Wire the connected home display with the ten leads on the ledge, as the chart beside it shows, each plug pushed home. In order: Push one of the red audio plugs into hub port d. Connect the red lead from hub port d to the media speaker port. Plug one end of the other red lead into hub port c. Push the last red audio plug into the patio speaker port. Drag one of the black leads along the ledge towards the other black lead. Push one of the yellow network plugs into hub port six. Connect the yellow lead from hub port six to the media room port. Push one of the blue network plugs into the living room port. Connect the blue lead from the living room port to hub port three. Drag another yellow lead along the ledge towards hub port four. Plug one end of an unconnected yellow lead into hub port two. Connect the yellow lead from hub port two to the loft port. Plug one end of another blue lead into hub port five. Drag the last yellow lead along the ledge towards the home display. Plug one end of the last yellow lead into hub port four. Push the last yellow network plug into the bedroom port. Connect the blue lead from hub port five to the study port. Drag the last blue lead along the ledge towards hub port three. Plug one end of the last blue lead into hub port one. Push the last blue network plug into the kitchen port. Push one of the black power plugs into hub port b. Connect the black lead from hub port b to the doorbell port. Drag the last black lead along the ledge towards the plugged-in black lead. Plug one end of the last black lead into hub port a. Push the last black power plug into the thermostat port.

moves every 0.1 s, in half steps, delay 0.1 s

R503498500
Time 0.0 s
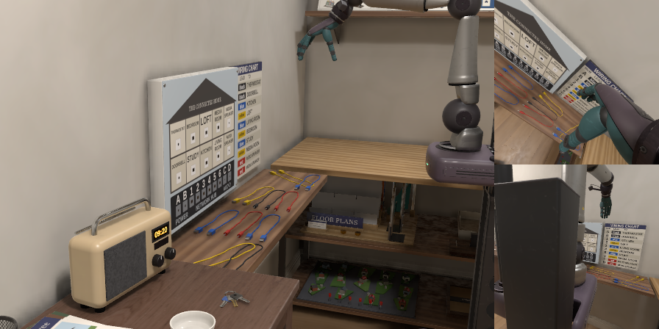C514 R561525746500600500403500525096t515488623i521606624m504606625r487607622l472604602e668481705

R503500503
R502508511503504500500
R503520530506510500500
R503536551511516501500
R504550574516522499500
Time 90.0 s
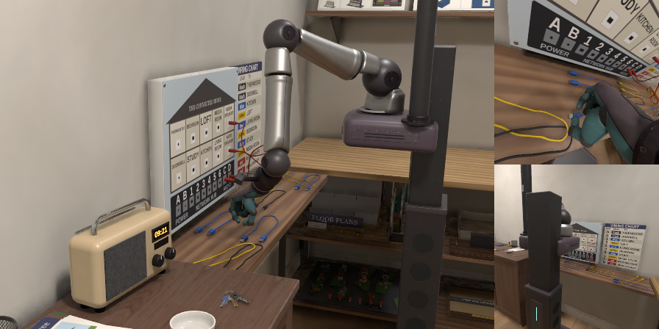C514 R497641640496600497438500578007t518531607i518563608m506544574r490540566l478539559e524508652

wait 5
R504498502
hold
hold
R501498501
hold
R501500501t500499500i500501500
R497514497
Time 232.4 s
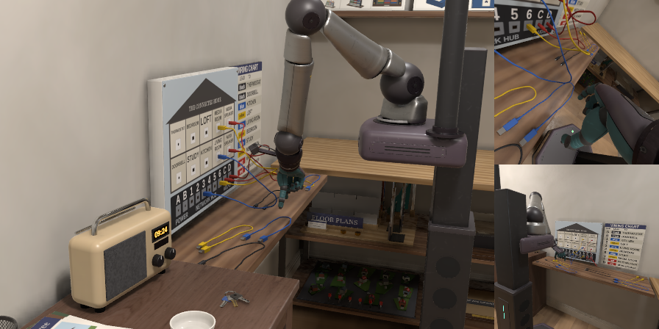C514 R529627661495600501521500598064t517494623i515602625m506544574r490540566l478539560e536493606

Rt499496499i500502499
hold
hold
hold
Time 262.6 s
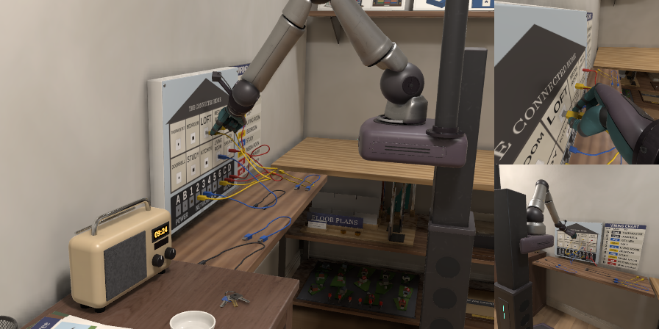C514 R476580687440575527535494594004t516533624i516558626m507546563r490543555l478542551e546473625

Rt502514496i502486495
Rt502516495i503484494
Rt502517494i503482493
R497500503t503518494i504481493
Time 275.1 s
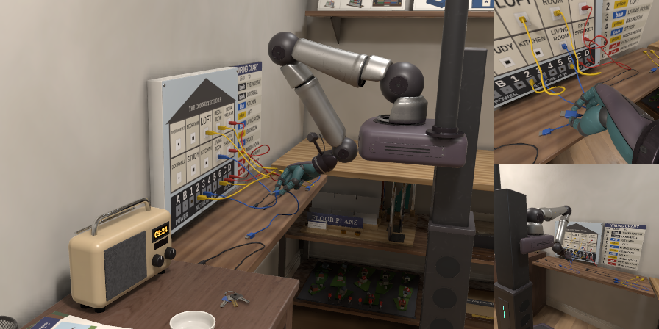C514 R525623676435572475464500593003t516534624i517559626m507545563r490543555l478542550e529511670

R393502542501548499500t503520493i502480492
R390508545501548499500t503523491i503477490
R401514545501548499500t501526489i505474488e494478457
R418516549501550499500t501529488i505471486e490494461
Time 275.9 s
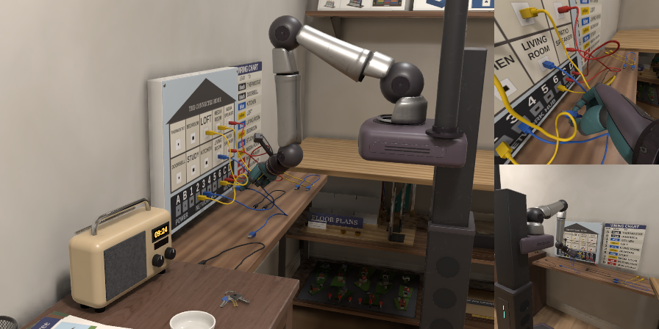C514 R496627694433573514518498598002t515535624i516559626m507545563r490543555l478542550e528505661

R451508538501526499500
R454504530501518499500t503528488i505472486
R463502522t502520493i503479492
R477500513t501515495i502484494
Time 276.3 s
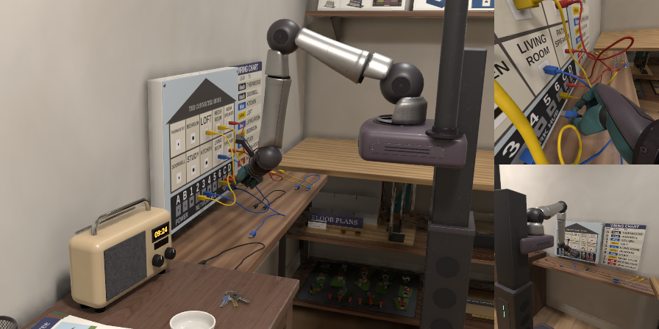C514 R488628701436573525533497594002t515535624i516559626m507545563r490543555l478542550e526507660

R490500506500502500500
hold
R501498501
hold
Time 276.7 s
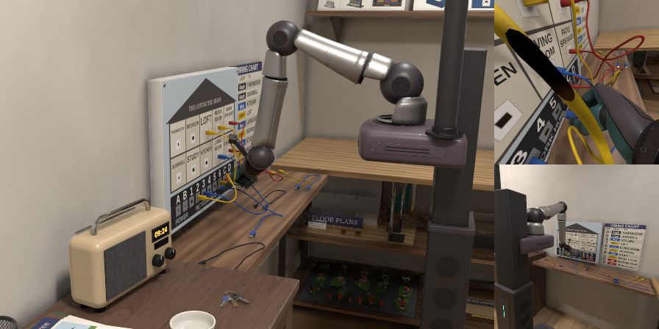C514 R485628702436573526534497594003t514534624i516559626m507545563r490543555l478542550e526508660

hold
R500498503497504500500t502514496i502485495
R497496503496510498500t502513496i502486495
R493496504496514498500t502512497i502487496
R491496502496514498500i502488496
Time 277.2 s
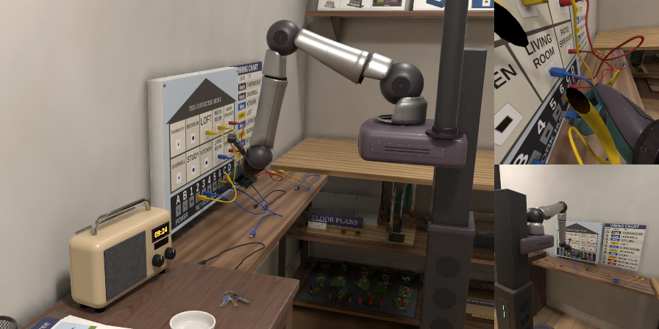C514 R485628703438574527538498592003t514534625i516559626m507545563r490543555l478542550e527507660

R490498501497510500500t502511497
R491498502497506500500
R493498504
R491498505i502489497
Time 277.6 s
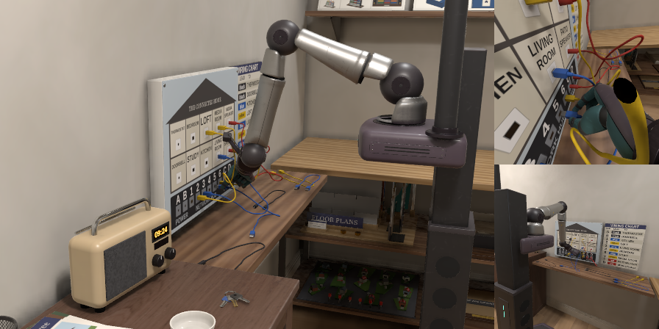C514 R483628703440574529542499591003t514534625i516559626m507545563r490543555l478542550e527507660

R493498504
R493498504
hold
Rt502513496i502486495
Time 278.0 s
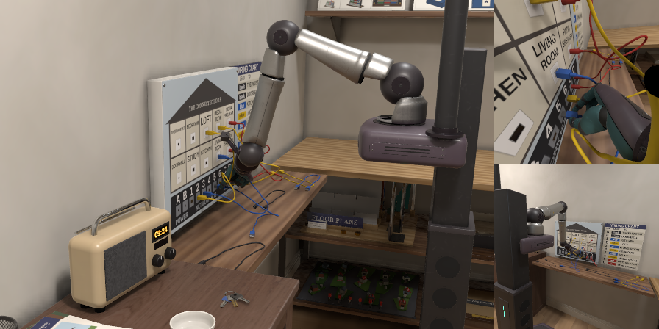C514 R482628703440574529543499590003t514534625i516559626m507545563r490543555l478542550e527507660

Rt502515495i502484494
Rt503516495i503483494
Rt503518494i503481493
Rt503520493i503479492
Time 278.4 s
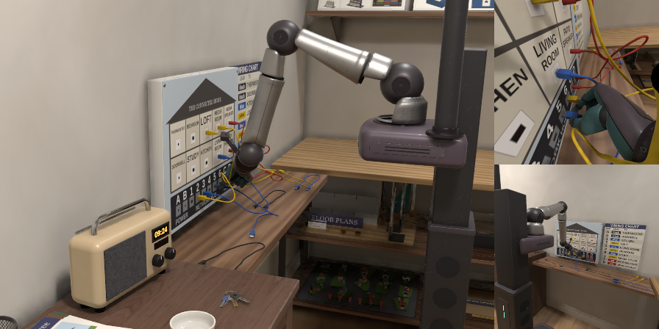C514 R482628703440574529543499590002t514535625i516559626m507545563r490543555l478542550e527507660

hold
Rt504521493i504479492
hold
hold
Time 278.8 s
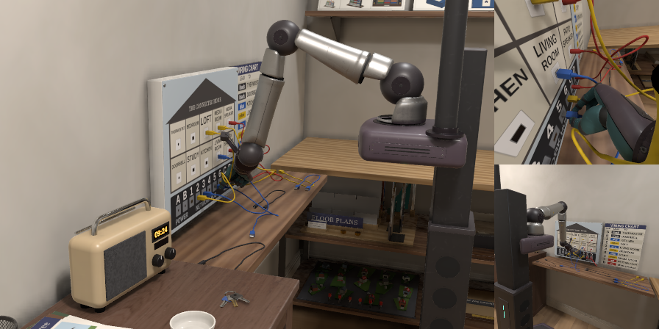C514 R482628703440574529543499590002t514535624i517559626m507545563r490543555l478542550e527507660

hold
hold
hold
hold
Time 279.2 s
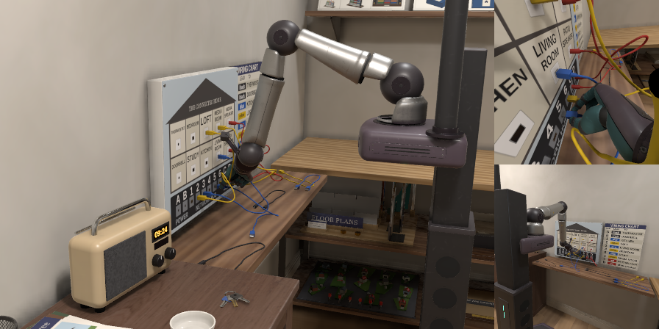C514 R482628703440575529543500590002t514536624i517559627m507545563r490543555l478542550e527507660

hold
hold
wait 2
R494500502
R490500504
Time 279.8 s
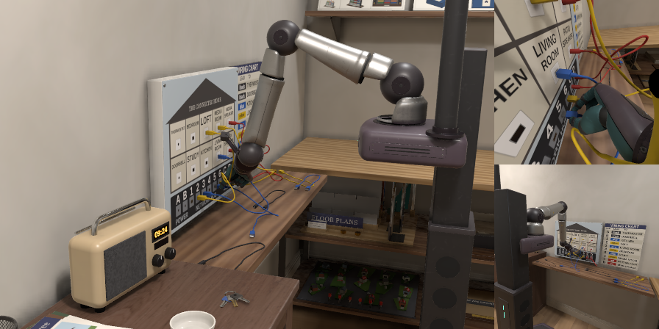C514 R482628703440575529543500590002t514536624i517559627m507545563r490543555l478542550e527507660

hold
hold
hold
R493498501501504501500t504523491i503474489l501500501
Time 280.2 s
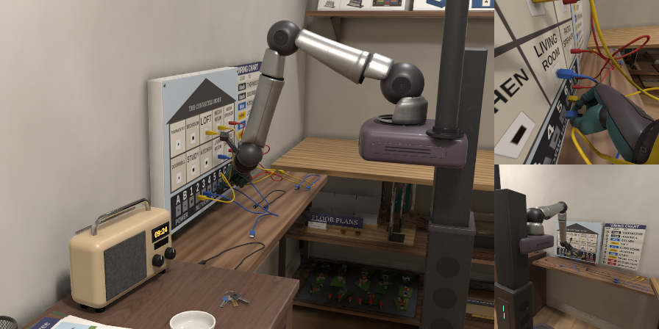C514 R481628704440575529543500590001t513536624i517560627m507545563r490543555l478542550e526508660

R493498498501510501500t506530487i505467484
R490500498t506531486i505466483
R486500499
R484500501
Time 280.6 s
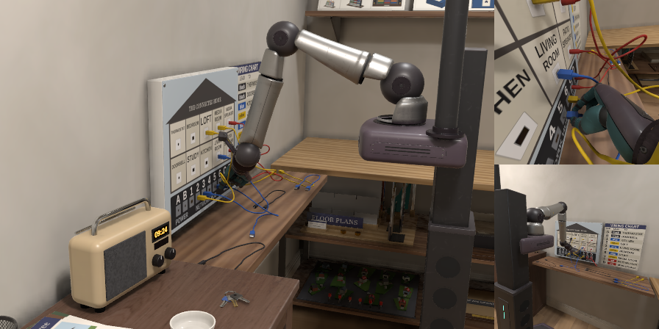C514 R481628704441574532547499588001t512537624i516560626m507545563r490544556l478542551e526508660

R482498500
R477500502
R474500501
hold
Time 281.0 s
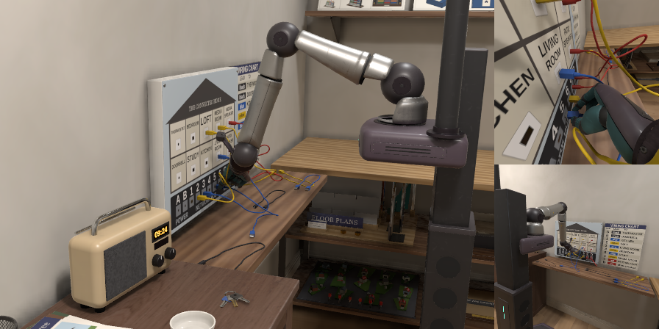C514 R480628704442574532547499588000t510538623i516560627m507545563r490544556l478542551e526509660

hold
hold
R486496499499502501500
R490494498499504501500
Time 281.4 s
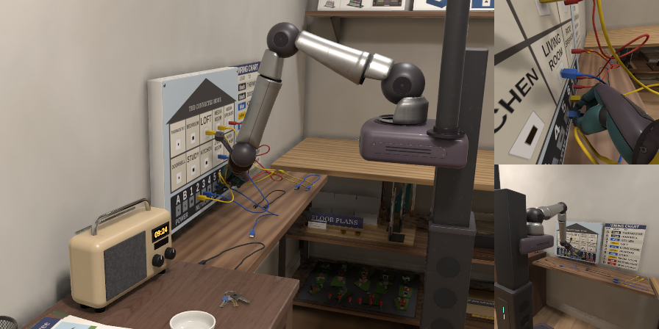C514 R479628704442575532548499588000t508539623i515561627m507545563r490544556l478542551e526509660

R492494497
R493496498501502501500
R492496500
R487496501
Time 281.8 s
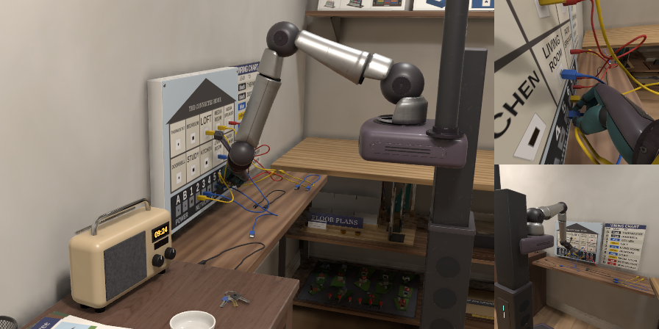C514 R479627704443575534550500587000t508539623i516561627m507545563r490544556l478542551e526508660

R484496501
R483498502
R481498503
R479498503
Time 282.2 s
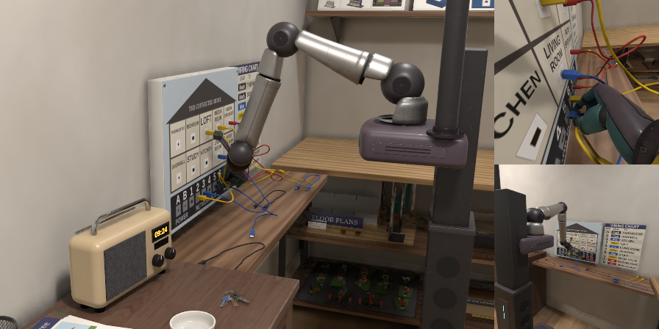C514 R479627704443575534551499586000t508540623i515561627m507545563r490544556l478542551e526509660

hold
hold
R481498503
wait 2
R484496501501504501500
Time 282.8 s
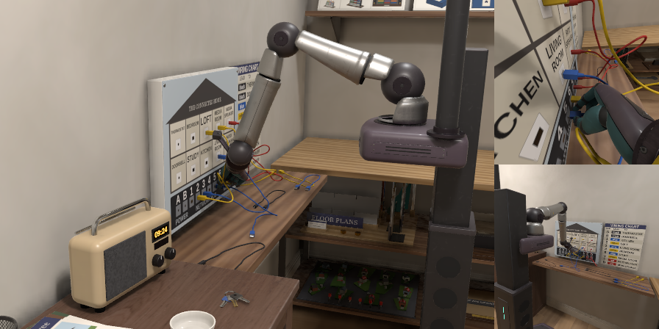C514 R478627704443575534551499586000t507540622i515561627m507545563r490544556l478542551e526509660

R486496499501508501500
R483496499501508501500
R480496502
R480498502
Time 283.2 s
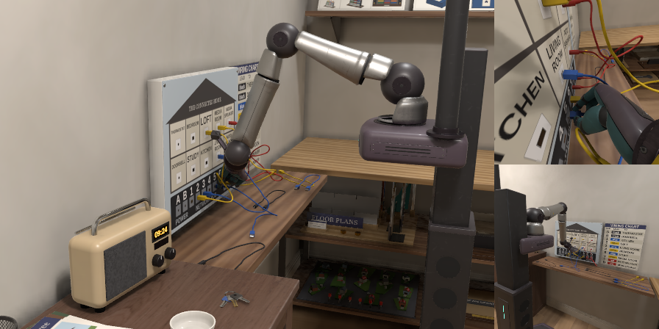C514 R478627704445575537555499584000t506541622i515562627m507545563r490544556l478542551e526509660

R480502502
R486504502501498504500
R490506501
R487506503
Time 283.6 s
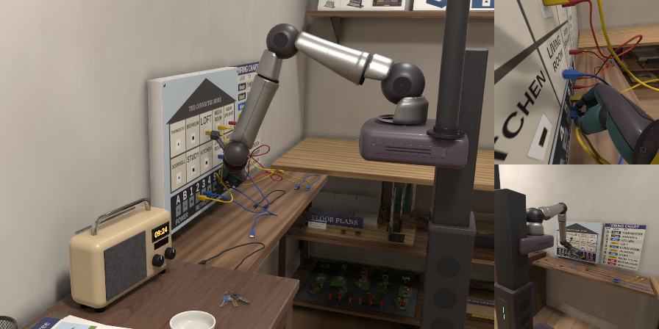C514 R478627704445575537555499584000t506541622i516562627m507545563r490544556l478542551e526510660

R483506505
R478502506
R477498507
R477498504
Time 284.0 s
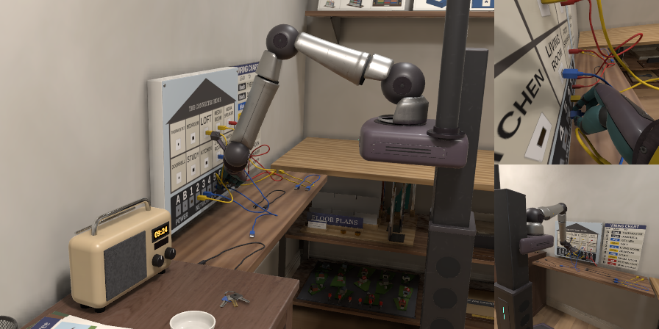C514 R478627704445575537555499584000t505541622i516562627m507545563r490544556l478542551e525510660

R477498504
hold
hold
hold
R486498502
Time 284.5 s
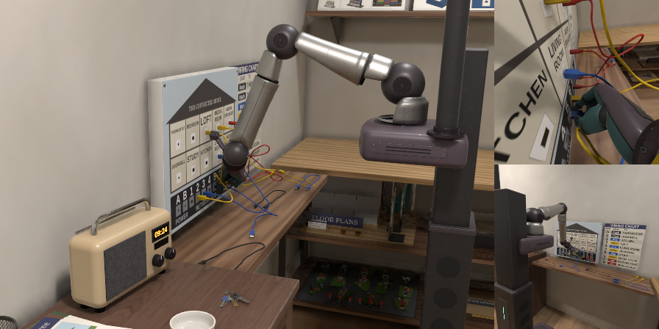C514 R477627704445575537555500583000t504542621i515562627m507545563r490544556l478542551e526510660

R493498501
R497498500
R499498499501498501500
R499498499i507463482
hold
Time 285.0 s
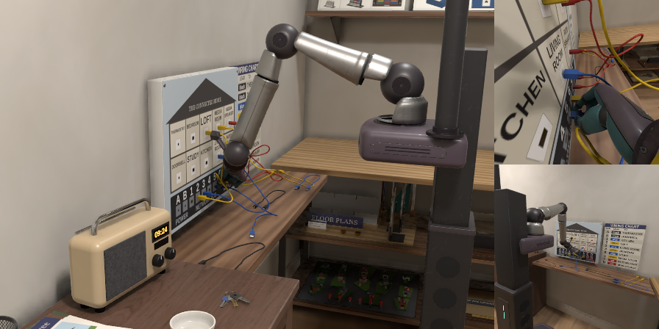C514 R478627704444575537555500584000t506541622i516562627m507545563r490544556l478542551e526510660

hold
R499498499t512528487i507462481
R501498499
Rt511519492i505471487m500500502r500499502l500499501
Rt510501499i501489495m500499505r500498506l501497503
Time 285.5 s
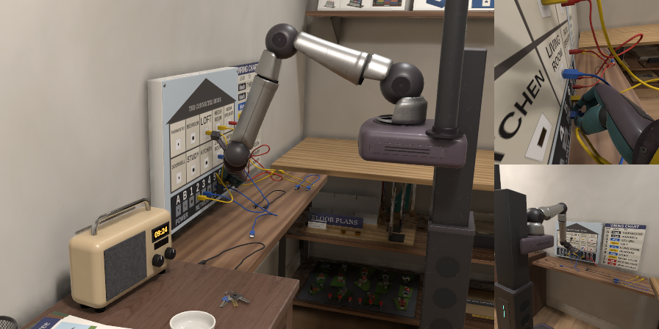C514 R478627704444574537555500584000t506541622i516562627m507545563r490543556l478542551e526510660

Rt509489502i499502498m500497508r500496507l501498507
Rt509488502i499505498m500499508r500498507
Rt506490501i499506499r500499505l500500504
Rt502494501m499501503r500500502l500500502
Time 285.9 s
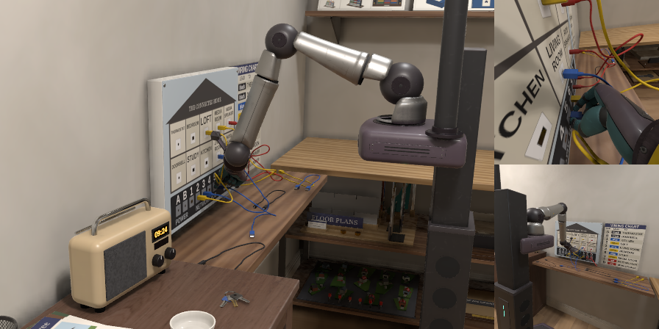C514 R478627704444574537554499584008t515530624i515564625m507543571r490540564l479539558e526510660

Rt501497501i500501501m499500502r500500502
R503498500r500500501l500500501
R508502500501494504500m500500501
R515506502504490507500
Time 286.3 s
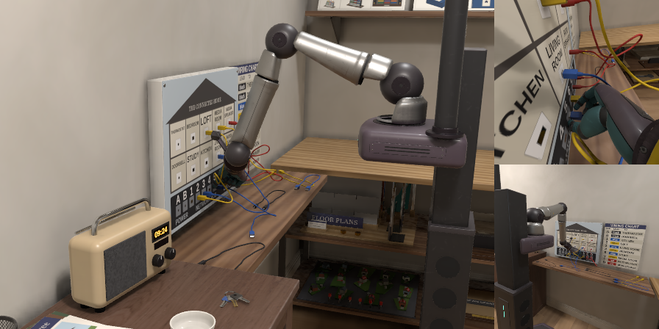C514 R478627704444574537554499584013t515528624i515567626m506543574r490540566l479539559e526509660

R523510501505486512500
R524510503505484512500t500501500
R518508500
hold
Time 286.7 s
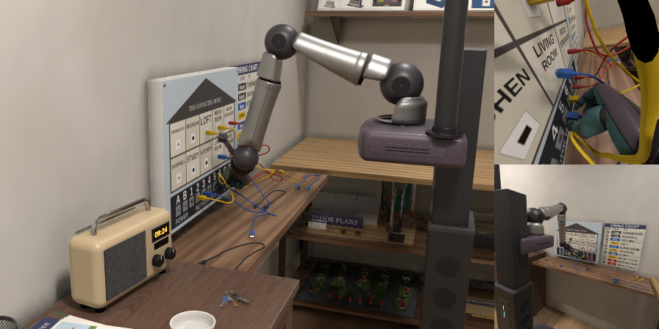C514 R481628704437570534547500588013t516527625i515566626m506543574r490540566l479539560e525510659

hold
hold
hold
Rt499506500i500494500
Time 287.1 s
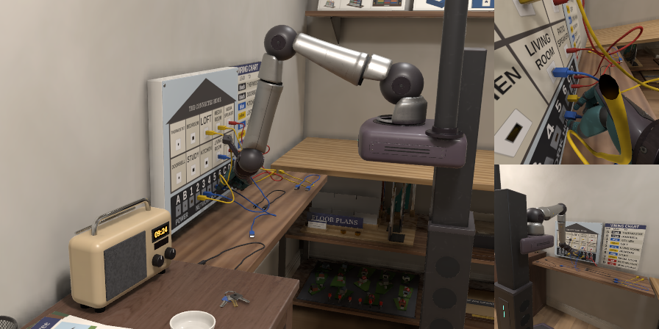C514 R481629703436569533546500589012t516528625i515566626m506543574r490540566l479539560e525511658

hold
Rt500506500i501493500
Rt500506500i501493500
Rt500502499i500496499
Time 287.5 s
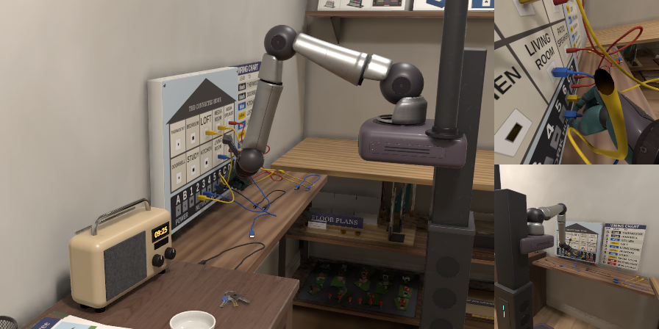C514 R481629703436569533546500589004t515533625i516560626m506544574r490540566l479539560e525511658

Rt501515495i502485495m500500499r500500499l500500499
Rt503528489i505472488m500500497r500500497l501500497
Rt504537483i507465482
Rm500500497r500500497
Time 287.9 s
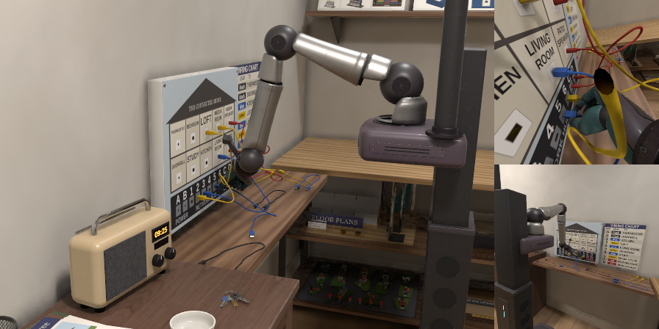C514 R481629703436569533546500589001t514535625i516558626m506544572r490540563l479539557e525511658

Rt505536483m500500497r500500497l500500498
Rm500500497r500500497l500500498
Rm500500497r500500497l500501498
Rm500500497r500500497l501501498
hold
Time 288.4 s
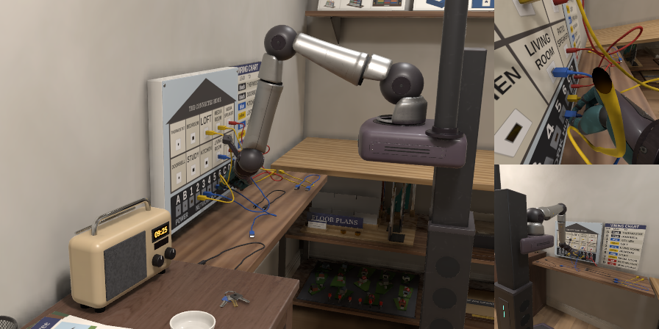C514 R481629703436569533546500589001t514535625i516558626m506544567r490540559l479540553e525511659

Rm500500497r500501498l500501498
R499498501
R494498502499500499500m500500497r499501498l500501498
R490498501
R486498502499500496500
R483498502i507465481m500501499r500502499l500500499
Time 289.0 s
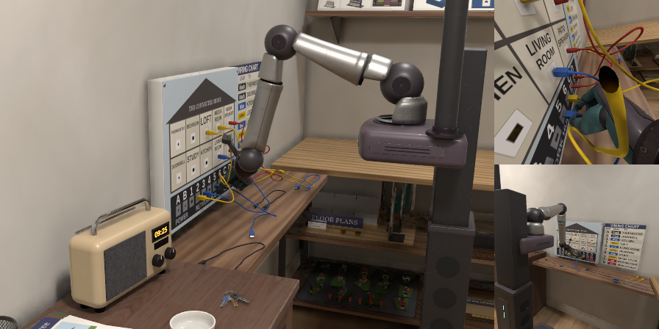C514 R481629703437570533546500589001t514535624i516558626m506544564r490541557l479541551e525510659

R481498503500498497500
R479498503499498499500
R476498503499498499500
hold
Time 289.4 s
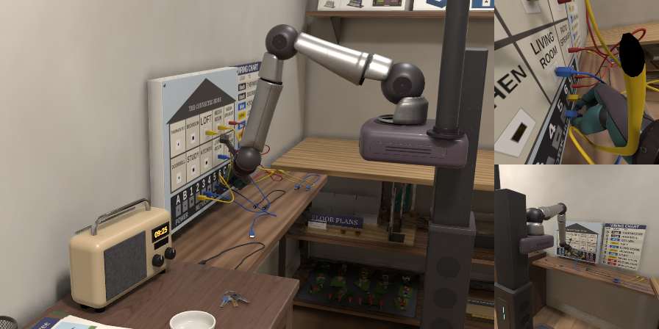C514 R480629704438572532546500589001t512536624i516559626m506545563r490543556l478541551e525510659

hold
hold
hold
R486496502
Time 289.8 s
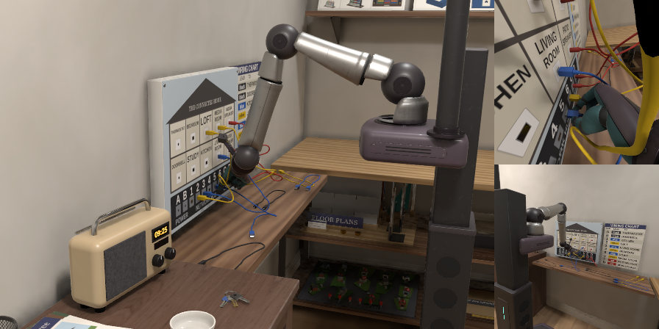C514 R480629704439572532546500589000t511538624i515560626m506545563r490543556l478541551e525510659

R490494504
R491494502
R493496501
R490496501
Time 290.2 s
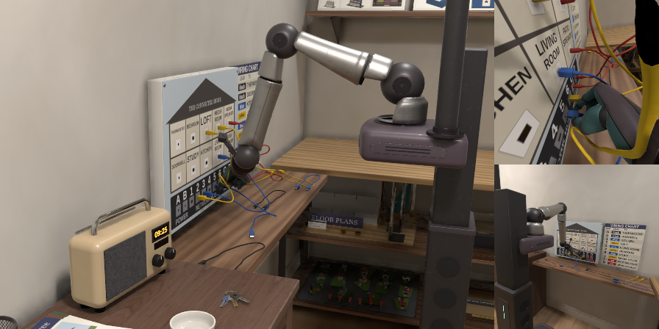C514 R480628704439572532546500589000t510538624i515560626m506545563r490543556l478541551e525509659

R487496503
R484496503
R483498505
R480498504
R478498506
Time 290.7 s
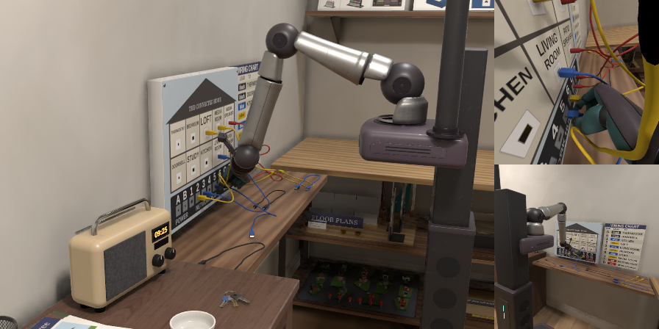C514 R480628704439573532546500589000t510538623i515560626m506545563r490543556l478541551e525510659

R478498506501498501500
hold
hold
hold
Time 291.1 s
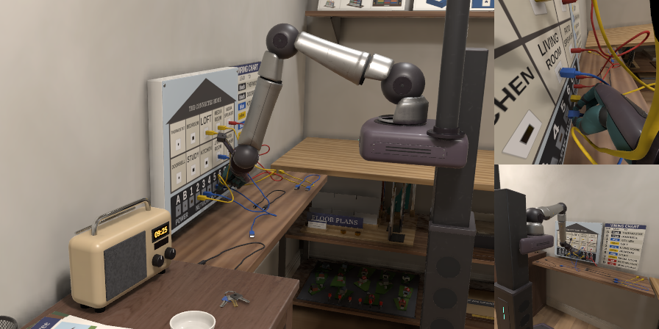C514 R479628704439573532546500589000t508538623i515560626m506545563r490543556l478541551e525510659

R486494502
R487492501
R484492501
R480494502
R479496503
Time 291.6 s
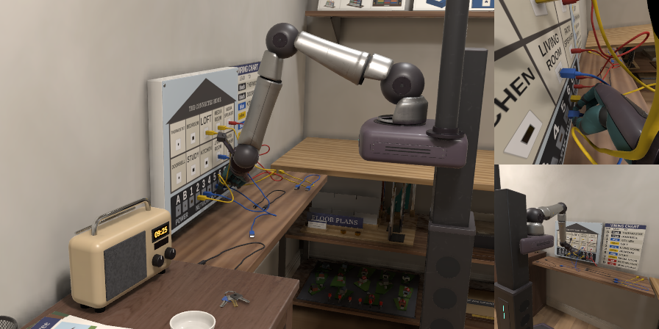C514 R479628704439573532546500589000t508538623i515560627m506545563r490543556l478541551e526509659

R480500502
R486502502
R489504502
R487504503
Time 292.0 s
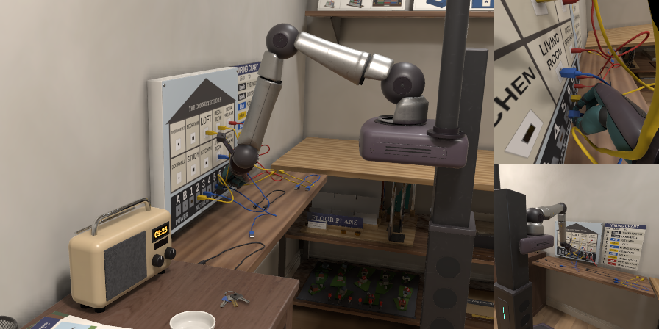C514 R479628704439573532546500589000t508538623i515560627m506545563r490543556l478541551e525510659

R481502506
R478500506
R476498506
hold
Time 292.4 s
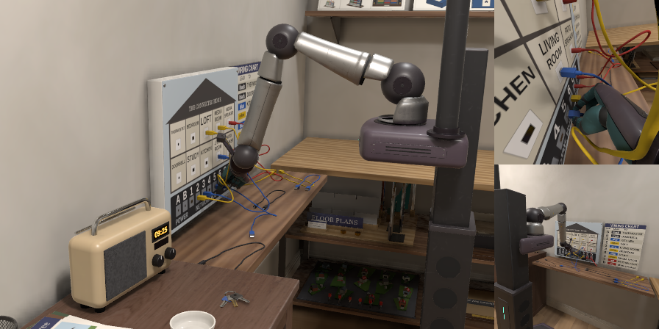C514 R479628704439573532546500589000t508539623i515561627m506545563r490543556l478541551e525510659

R477496504
hold
hold
hold
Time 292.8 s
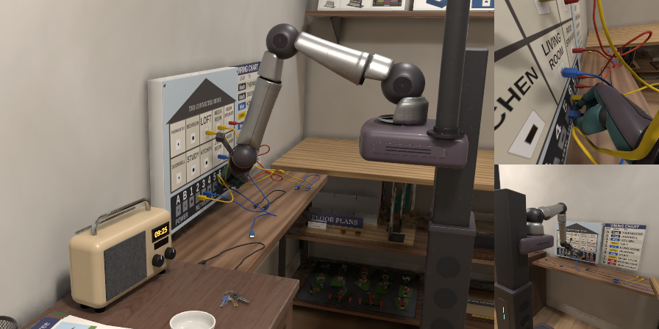C514 R478628704439573532546500589000t507539623i515560627m506545563r490543556l478541551e525510659

hold
R492498500
R499498499t511531486
R500498497t510522491i505472487m500500502r500499502l500499501
Rt508504499i502491496m500499503r500498506l500499503
